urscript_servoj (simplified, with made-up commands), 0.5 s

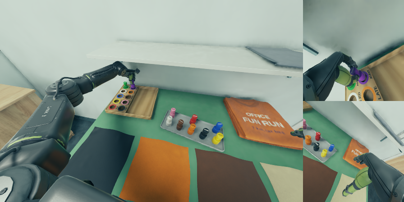R joints 30 126 -19 133 103 -47 34, 343 -359 223, 0 0 -100, 100 0 0, 96, tips 15 -12 123, 21 106 124, 4 106 125, -13 107 122, -28 104 102. L joints 86 43 -89 56 63 -43 34, 719 386 92, 21 3 -98, -96 -17 -21, 20, tips 15 -28 124, 24 -61 125, 6 -63 125, -10 -43 56, -22 -42 51. Torso joints 335. Base. Head 18 42. Camera 101 26 511, 71 23 -67, 31 -95 0
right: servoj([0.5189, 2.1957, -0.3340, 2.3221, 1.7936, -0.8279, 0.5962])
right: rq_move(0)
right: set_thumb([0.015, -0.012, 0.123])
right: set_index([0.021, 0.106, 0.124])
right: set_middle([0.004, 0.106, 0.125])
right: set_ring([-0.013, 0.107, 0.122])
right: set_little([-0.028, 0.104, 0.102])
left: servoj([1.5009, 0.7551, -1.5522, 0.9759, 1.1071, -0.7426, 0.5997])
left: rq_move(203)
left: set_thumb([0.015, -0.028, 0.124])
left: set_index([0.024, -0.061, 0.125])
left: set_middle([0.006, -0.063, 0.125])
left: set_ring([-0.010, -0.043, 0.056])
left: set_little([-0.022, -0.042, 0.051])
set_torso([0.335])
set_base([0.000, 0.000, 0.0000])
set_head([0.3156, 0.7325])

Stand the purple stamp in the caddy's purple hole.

left: servoj([1.4888, 0.7511, -1.5511, 0.9681, 1.1051, -0.7330, 0.5994])
left: rq_move(242)
left: set_thumb([0.015, -0.043, 0.120])
left: set_index([0.023, -0.056, 0.124])
left: set_middle([0.006, -0.055, 0.122])
left: set_little([-0.021, -0.041, 0.051])
set_base([0.000, 0.000, 0.0001])
